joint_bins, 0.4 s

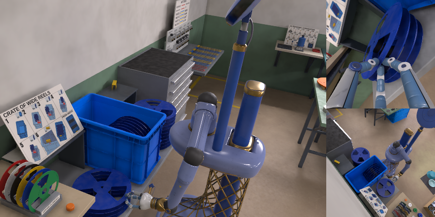R joints -99 111 -14 69 -76 66 -2, 332 350 84, 98 0 -20, -20 1 -98, 9, tips 0 -13 147, 11 6 147, -10 6 147. Torso joints 591. Base. Camera -183 1425 1293, 29 -83 -47, -92 -37 10

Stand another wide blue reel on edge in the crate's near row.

129 128 126 128 127 126 128 0 128 127 127 125 126 128 131 126 128 128 128 128 128
